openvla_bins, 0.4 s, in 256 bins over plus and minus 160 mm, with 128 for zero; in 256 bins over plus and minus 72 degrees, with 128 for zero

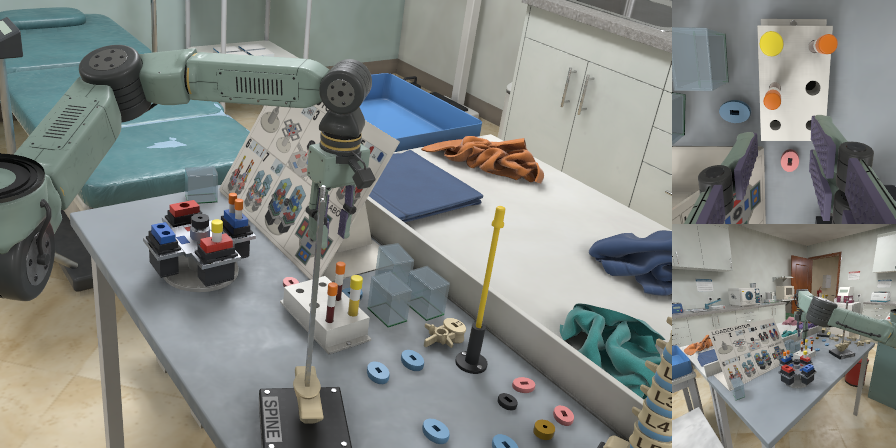R -7 9 1282, -9 87 48, -84 19 -51, 38. Base. Camera 788, 8 -87 -48

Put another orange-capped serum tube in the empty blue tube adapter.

144 140 119 128 128 128 80 128 128 128
